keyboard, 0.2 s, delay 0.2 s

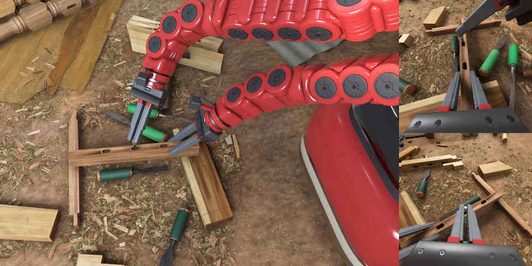R -139 820 568, -33 69 -65, -89 0 45, 6. L -42 872 576, -72 69 -10, -13 1 99, 23. Camera 937, 2 81 58, 100 -3 0

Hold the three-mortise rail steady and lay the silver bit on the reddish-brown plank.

R> d13 f2 w23 k2 q1 j1 L> x6
